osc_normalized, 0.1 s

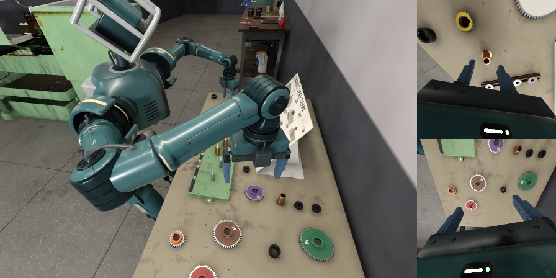R 491 -300 296, 0 -1 -100, 96 27 -1, 110. L 345 424 79, 0 0 -100, 77 -64 0, 50. Base. Camera 464 -624 687, -17 73 -66, 98 20 -3

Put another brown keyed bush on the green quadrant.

[0.000, 0.000, 0.000, 0.000, 0.000, 0.000, -1.00, -0.004, 0.001, -0.001, 0.000, 0.000, 0.000, 0.10, 0.000, 0.000, 0.000]
